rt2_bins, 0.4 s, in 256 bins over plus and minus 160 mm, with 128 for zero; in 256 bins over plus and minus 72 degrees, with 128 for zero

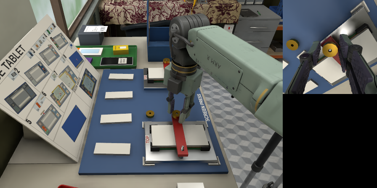R 572 -161 899, 0 1 -100, -56 83 0, 34. Camera 792 234 1333, -20 -74 -64, -96 27 -1

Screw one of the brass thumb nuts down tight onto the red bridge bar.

0 131 127 128 128 128 218 182
